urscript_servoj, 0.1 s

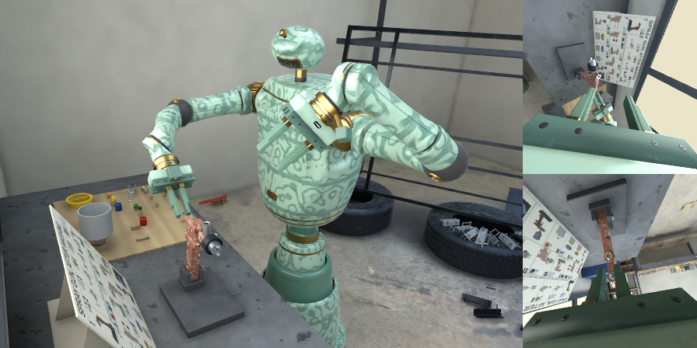R joints 91 8 -91 71 128 -50 153, 535 149 216, 2 77 -63, -100 2 -1, 16. L joints 2 90 42 112 -100 94 -110, 439 402 435, 62 -35 -71, 69 -18 70, 52. Torso joints 339. Base. Camera 887 1039 708, -51 -77 -37, -84 54 4
servoj([1.5915, 0.1359, -1.5837, 1.2325, 2.2283, -0.8720, 2.6785]) # right
rq_move(219) # right
servoj([0.0306, 1.5710, 0.7262, 1.9482, -1.7535, 1.6380, -1.9225]) # left
rq_move(135) # left
set_torso([0.339])
set_base([0.000, 0.000, 0.0000])

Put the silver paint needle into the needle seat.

servoj([1.5852, 0.1510, -1.5824, 1.2451, 2.2284, -0.8741, 2.6718]) # right
servoj([0.0306, 1.5708, 0.7261, 1.9476, -1.7541, 1.6392, -1.9233]) # left
set_base([0.000, 0.000, 0.0002])
